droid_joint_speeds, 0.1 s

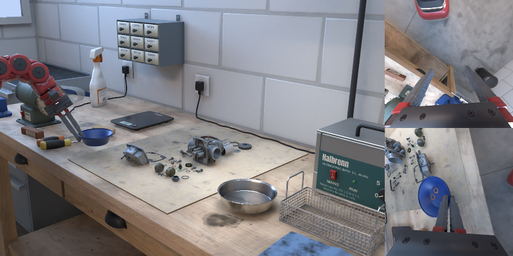R joints 28 11 -29 25 -91 -35 -75, 518 -412 77, -3 -53 -85, -39 79 -48, 4. L joints 49 35 -31 5 16 -39 20, 655 169 217, 0 0 -100, 0 100 0, 80. Torso joints 738. Camera -819 -814 526, 95 3 -30, 3 -100 0

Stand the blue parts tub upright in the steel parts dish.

[0.52, 0.07, -0.10, -0.04, -0.04, -0.01, -0.25, 0.94, -0.04, 0.01, 0.03, 0.01, 0.02, -0.02, 0.00, 0.00, -0.021]
